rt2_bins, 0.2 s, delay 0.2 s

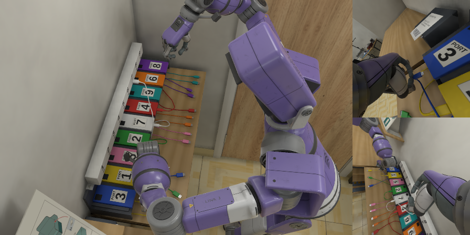R 398 -225 1264, -1 0 -100, 70 71 -1, 4, tips 18 33 107, 18 61 108, 6 44 74, -10 40 66. L 422 167 910, -12 -4 -99, 10 -99 3, 0, tips 17 -38 107, 22 -52 108, 7 -45 63, -10 -43 56. Base. Camera 256 595 2078, 10 -57 -82, -98 -17 0

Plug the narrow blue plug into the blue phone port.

0 128 128 128 128 128 128 244 128 128 128 128 128 128 128 128 128 128 128 128 130 128 128 130 134 139 255 128 128 128 128 128 128 128 128 128 128 128 128 128 128 128
